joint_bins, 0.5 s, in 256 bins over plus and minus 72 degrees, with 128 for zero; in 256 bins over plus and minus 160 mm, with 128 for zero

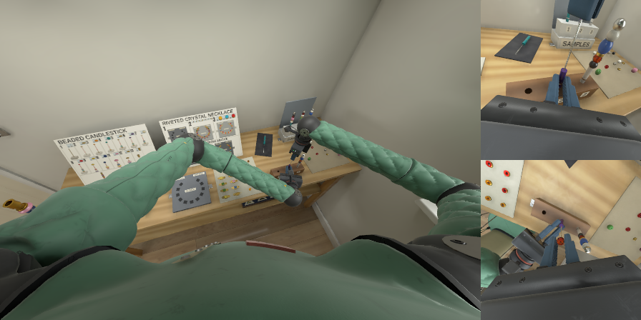R joints 32 56 -52 121 58 -93 1, 598 -299 178, 0 1 -100, 79 -61 0, 15. L joints 59 -3 -120 92 -14 -90 -65, 590 -297 71, 92 -20 -33, -21 -98 0, 10. Torso joints 900. Base. Camera 134 -10 847, 56 -2 -83, -4 -100 0

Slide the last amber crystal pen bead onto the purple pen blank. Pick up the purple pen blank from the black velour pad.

127 128 128 127 127 129 128 25 128 128 128 128 128 128 128 1 128 128 128 128
